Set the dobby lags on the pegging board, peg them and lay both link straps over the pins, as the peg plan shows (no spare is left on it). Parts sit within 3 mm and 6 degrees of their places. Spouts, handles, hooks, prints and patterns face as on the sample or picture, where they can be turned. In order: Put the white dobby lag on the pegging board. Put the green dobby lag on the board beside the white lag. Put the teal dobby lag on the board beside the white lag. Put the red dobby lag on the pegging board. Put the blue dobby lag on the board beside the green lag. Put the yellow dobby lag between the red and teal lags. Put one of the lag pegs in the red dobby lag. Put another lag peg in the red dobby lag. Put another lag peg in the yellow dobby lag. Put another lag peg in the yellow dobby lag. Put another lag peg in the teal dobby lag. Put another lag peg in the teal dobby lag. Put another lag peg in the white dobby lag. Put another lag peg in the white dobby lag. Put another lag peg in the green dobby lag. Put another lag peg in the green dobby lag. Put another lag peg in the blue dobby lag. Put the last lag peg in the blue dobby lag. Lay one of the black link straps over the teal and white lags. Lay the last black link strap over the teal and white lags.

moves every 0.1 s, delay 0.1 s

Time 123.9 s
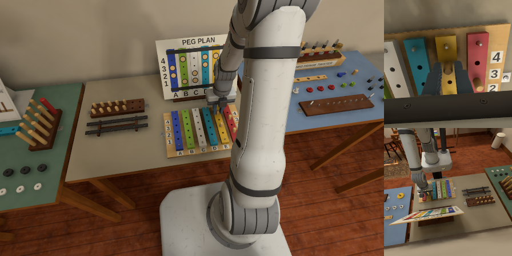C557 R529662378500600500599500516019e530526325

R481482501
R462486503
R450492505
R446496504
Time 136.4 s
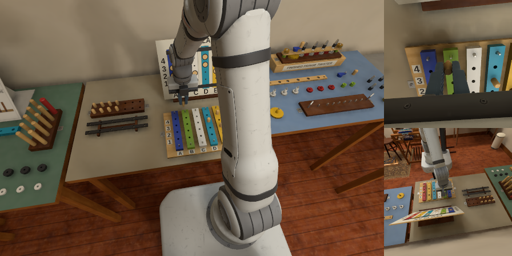C557 R498650380499600500599501516012e517524319

R551506489
R546511490
R532516493
R517516497
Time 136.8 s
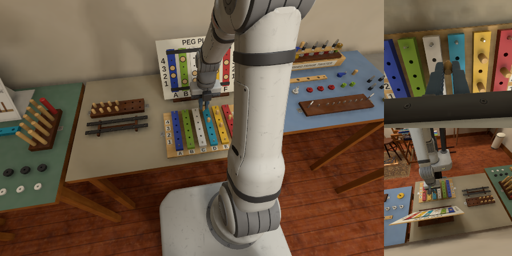C557 R516654376499600499599501516012e524523319

R506511499501500499500
hold
hold
hold
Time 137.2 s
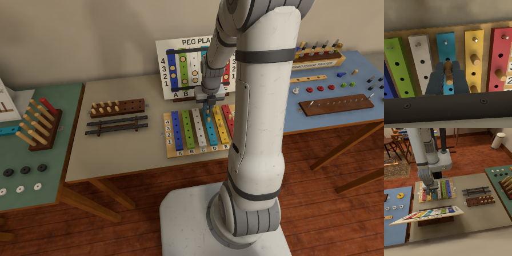C557 R518657376500600500599500516012e525523320

R499502501
R499504500
R500506500
R500508500
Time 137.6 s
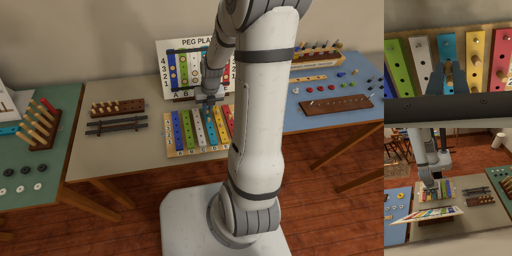C557 R517659376500600500599500516012e524524321

R500509500
R500510500
R500512499
R500513499
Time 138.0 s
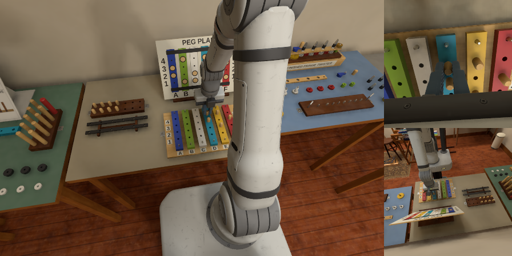C556 R517661376500600501599500516012e524525324

R500511499
hold
hold
R500504499
R500501499500500500510
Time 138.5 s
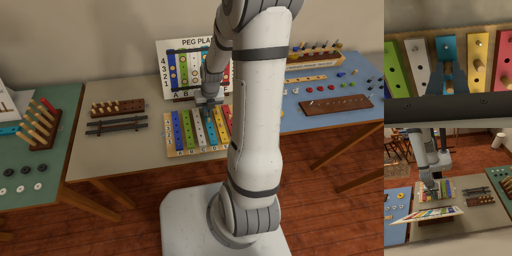C556 R517662376500600501599500516012e524526325

R500500499500500500507
hold
hold
R500498500
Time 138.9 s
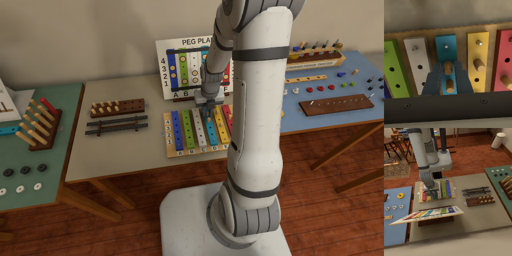C557 R517662376500600501599500516019e524526324

R500490500
R496482501500500500504
R477482502
R457486504
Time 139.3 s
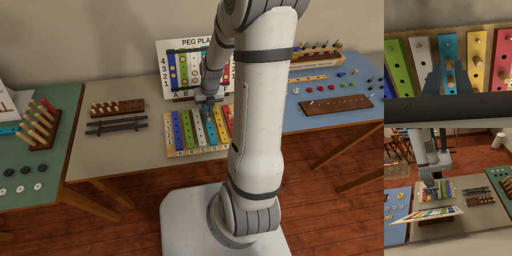C557 R514657376500600501599500516024e522524320

R445493505
R442497506
R442500505499500501500
R441500505
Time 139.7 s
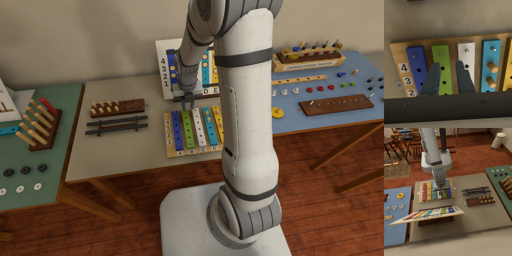C557 R491655378501600500599499516023e512526321

R442500505
R442500505
R442500505
R442500505
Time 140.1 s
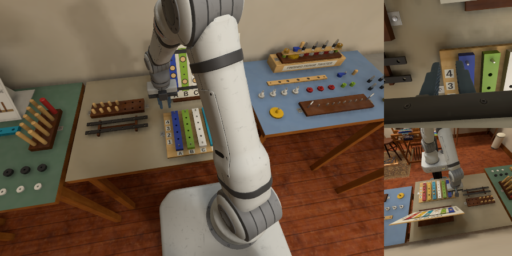C557 R466655381501600500599499516023e500531323

R442500505
R442500505
R442500506
R442500506
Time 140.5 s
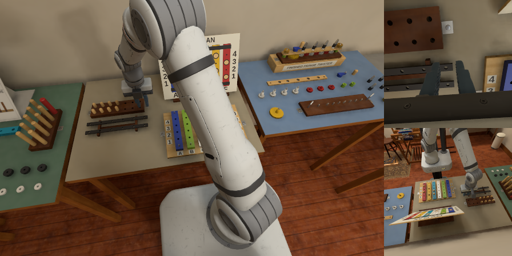C557 R442655383501600500599499516023e487539326

R442501505
R444505505
R455514504
R468523503
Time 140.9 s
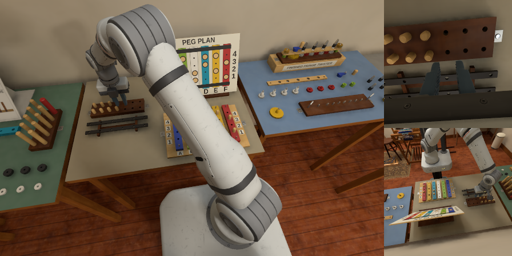C557 R420658385501600500599499516023e475550328

R483522502
R494516501
R500507500
hold
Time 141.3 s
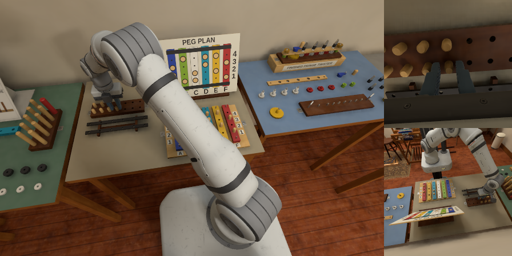C557 R415665386500600500599500516023e471556330

hold
R500500500
R500500500500500500476
hold
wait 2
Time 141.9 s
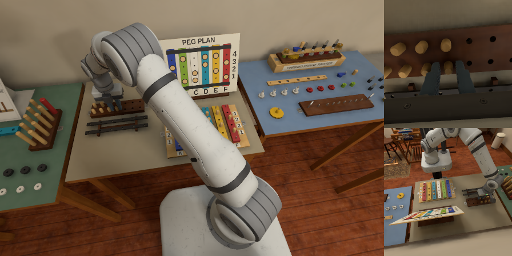C557 R415665386500600500599500516017e471556330

hold
hold
R500498500
R500491500
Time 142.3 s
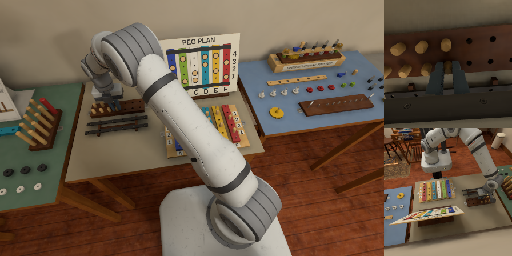C557 R415665386500600500599500516012e471556330

R502481499
R512470495
R524465491
R538472486
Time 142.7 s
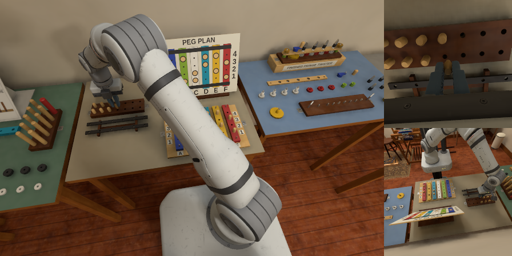C557 R420654384500600501599500516012e476547326

R547485482
R552495480
R553498479
R553499479
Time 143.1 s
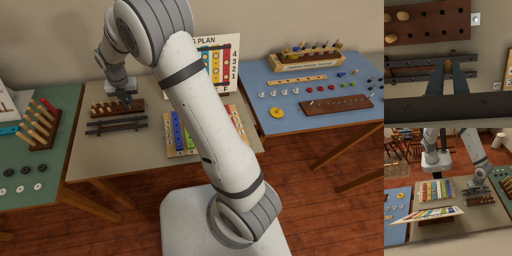C557 R438650377500600501599500516012e486537321

R552500480
R553500480
R553500480
R553500480
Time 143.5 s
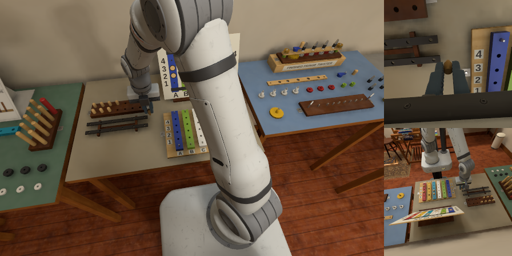C557 R463650367499600500599500516012e501525313

R552500480
R552500480
R553500479
R553500479
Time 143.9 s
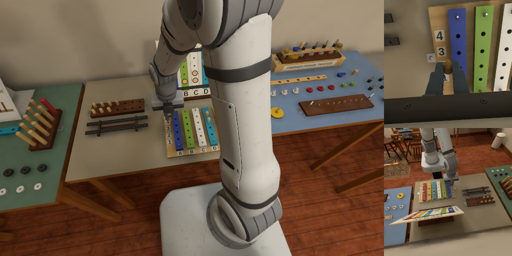C557 R484650359499600500599501516012e512519307

R553501480
R551505481
R547511482
R533515488
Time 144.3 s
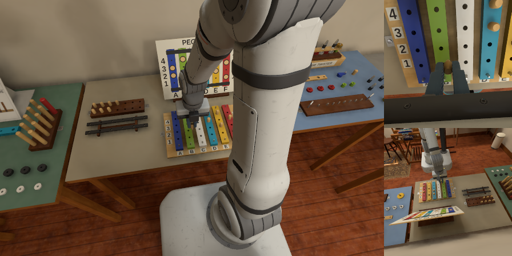C557 R505652351499600500599501516012e521516302

R518516494
R506511498
hold
hold
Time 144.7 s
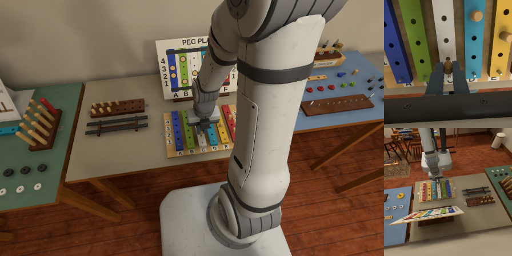C557 R510657349500600500599500516012e522517304

hold
hold
hold
R500502500
R500505501
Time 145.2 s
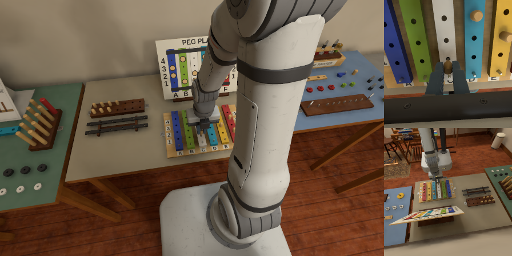C557 R510657349500600500599500516012e522517305

R500507501
R500508500501500500500
R500509500
R500510499
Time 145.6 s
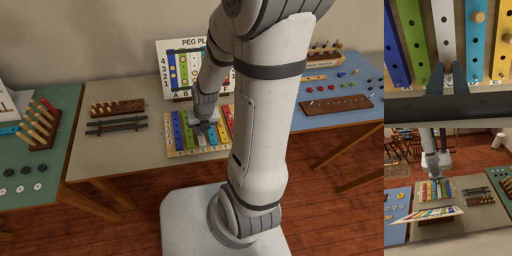C557 R510660349500600501599500516012e521518308

R500512499
R500513499
hold
R501507499
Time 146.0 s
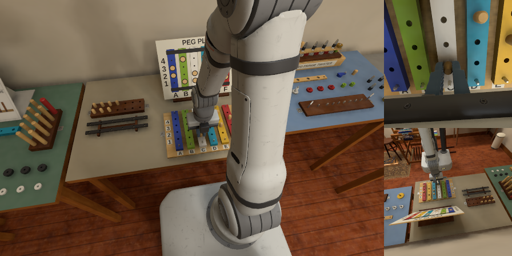C556 R510662349500600501599500516012e520519311

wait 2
R501504499
R501501499499500500510
R500500499499500500507
hold
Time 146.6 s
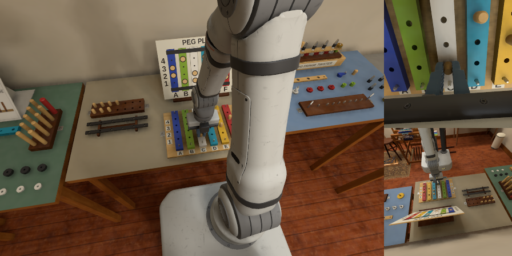C557 R510662349499600501599500516012e521519310

hold
R501499500
R500491500
R497484501500500500504
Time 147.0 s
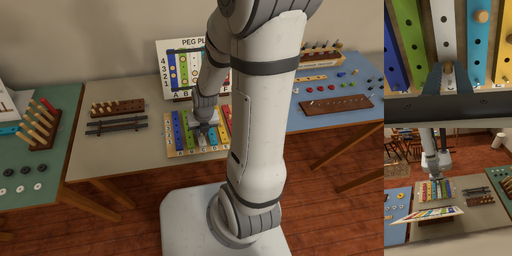C557 R510662349500600500599500516019e521518309

R482482508
R465486516
R454492522
R451497523
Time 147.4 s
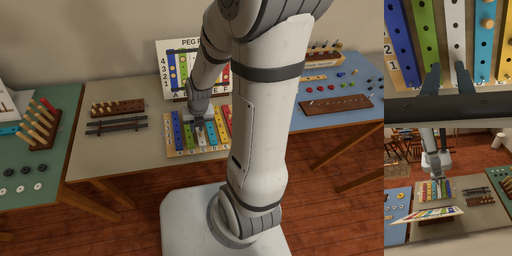C557 R501656353500600500599500516023e517518307

R450499523
R450500524
R450500524
R450500523
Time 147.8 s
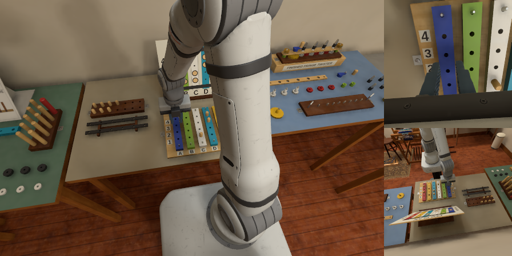C557 R480655363500600500599500516023e506523314

R450500523
R451500523
R451500524
R450499523
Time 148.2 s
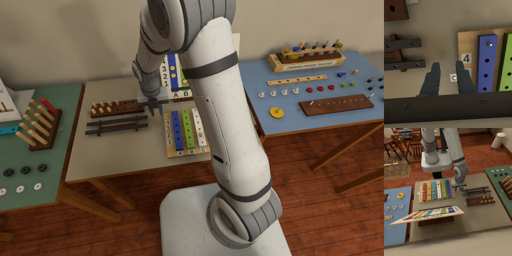C557 R459655373500600500599500516023e495531320

R450499523
R451500523
R451500524
R450500524
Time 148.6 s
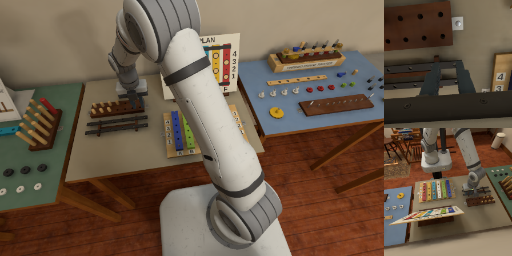C557 R439655383500600500599499516023e484541326

R450502523
R453506522499499501500
R463515518
R475523512
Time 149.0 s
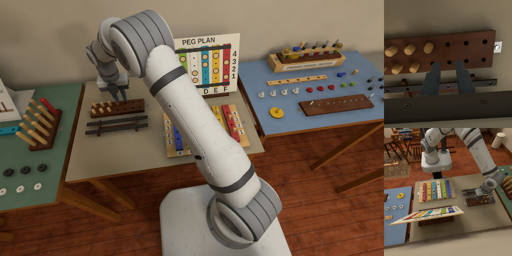C557 R419657393500600499599500517023e474557333

R487521505
R496514502
R500507501
hold
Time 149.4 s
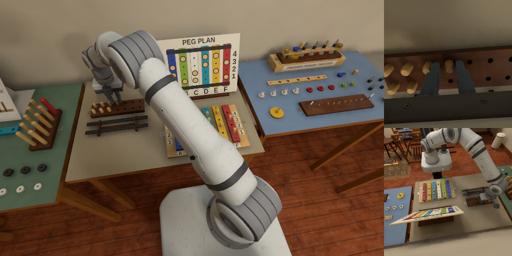C557 R414665395500600499599500517023e470563335

hold
hold
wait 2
R501499500500500500476
hold
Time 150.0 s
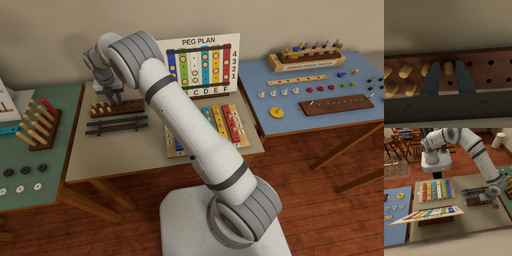C557 R414665395500600500599500517023e471562335

hold
hold
hold
hold
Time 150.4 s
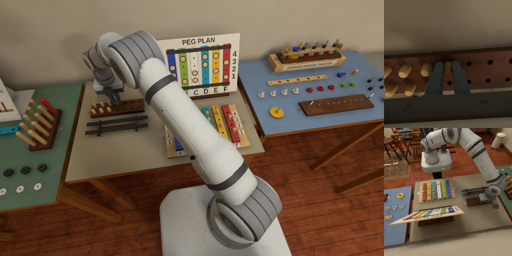C557 R414665395500600500599500517012e471562335

R499495499
R500487499
R506475497
R517466493
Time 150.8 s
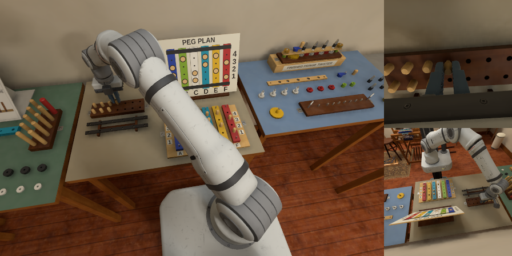C557 R415660394500600500599500517012e472559334

R531467488
R543479483
R550491481500500499500
R553497480
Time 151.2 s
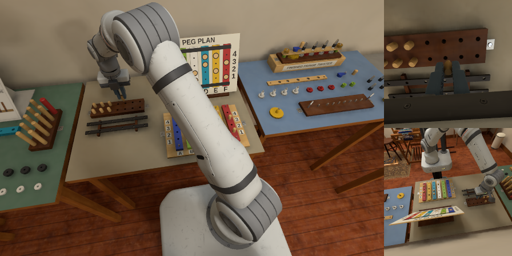C557 R431650388499600500599501517012e483543327

R553499479
R553500479
R553500480
R553500480
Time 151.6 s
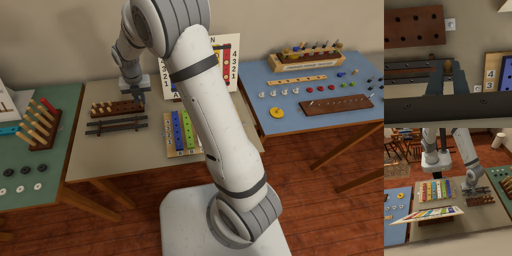C557 R453650380499600500599500517012e495532321

R553500480
R553500480
R553500479
R553500479500501499500
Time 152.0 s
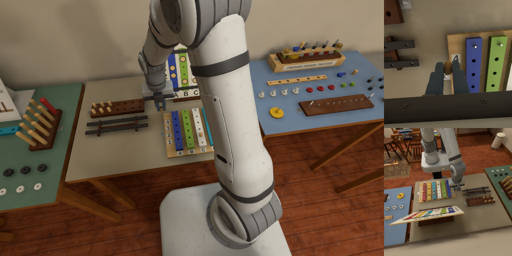C557 R475650371499600500599501517012e507524315

R552500480
R552500480
R552503480
R550508481
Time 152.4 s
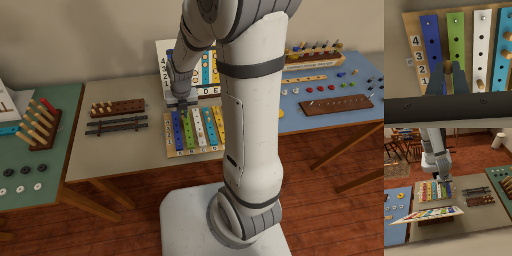C557 R497651362500600500599500516012e517519308

R540513485
R525517491
R511514496
R503507499
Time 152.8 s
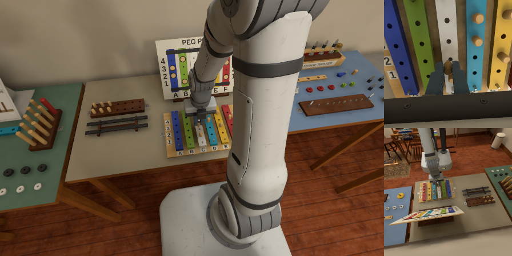C557 R508657358500600500599500516012e521519310

hold
R500500500
hold
R500501500
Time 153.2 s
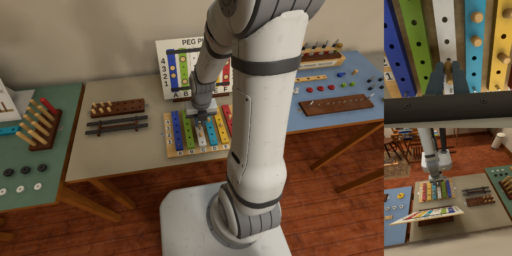C557 R508657357500600500599500516012e521519310

R501502500
R501505500
R500507500
R500509500
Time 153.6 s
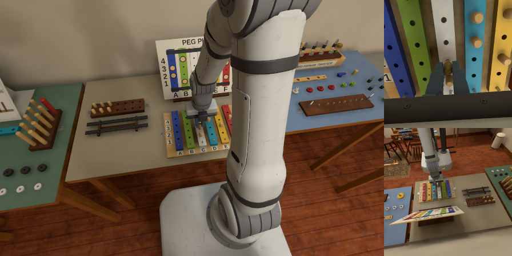C557 R509659358500600500599500516012e520520312

R500510499
R500512499
R500513499
R500513499
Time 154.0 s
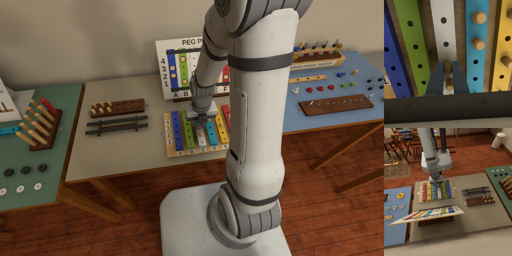C556 R509662358500600500599500516012e520521315

hold
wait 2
R500504499
R500501499500500500510
R500500499500500500507
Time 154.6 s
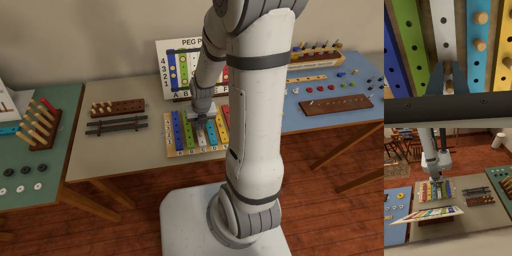C557 R509662357500600500599500516012e520521315

hold
hold
R500498500
R500491500
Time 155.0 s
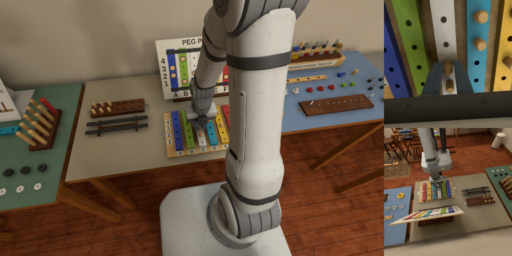C557 R509662357500600500599500516019e520521315

R497484501500500500504
R482483505
R464486510
R452492513
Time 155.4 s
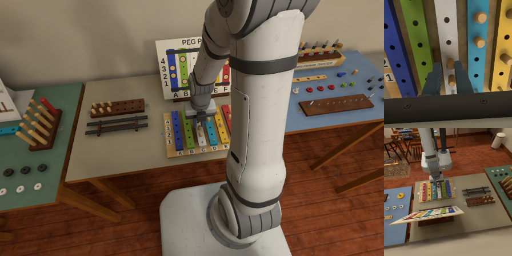C557 R504657359500600500599500516023e518519311

R448496513
R447499513
R447500513
R447500514
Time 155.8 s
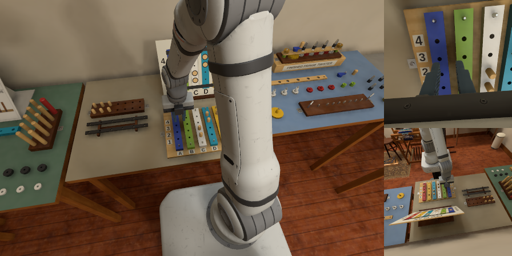C557 R482655364501600500599499516023e507523314

R447500514
R447500514
R447500513
R448500513
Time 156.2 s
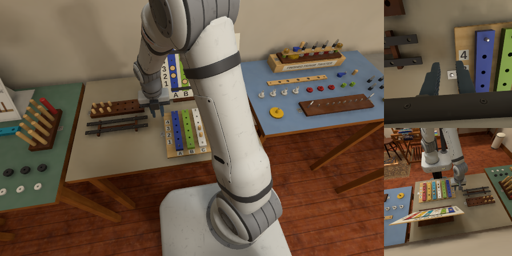C557 R460655370501600500599499516023e496530318

R448500514
R447500514
R447500514
R447500513500500501500
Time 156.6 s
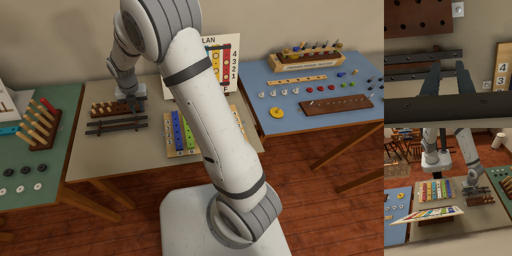C557 R438655376501600500599499516023e484538322

R448500514
R448502514
R450506513
R461515510
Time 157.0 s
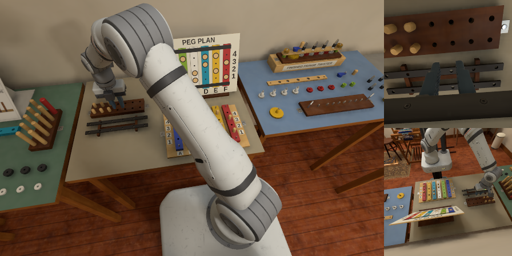C557 R417656382501600500599499516023e472551327

R474523507
R488522503
R496515501
R500506500
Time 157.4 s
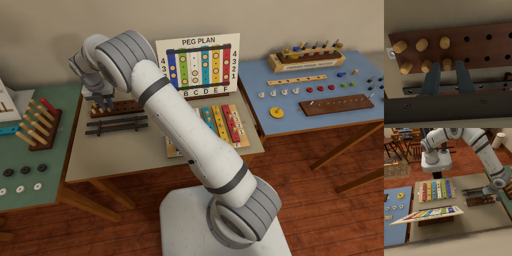C557 R407664385501600500599499516023e467560329

hold
hold
R501500500500499500476
hold
R500500500
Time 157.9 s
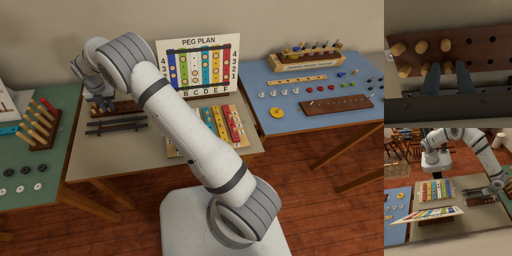C557 R407665385500600500599500517023e467560329

hold
hold
hold
hold
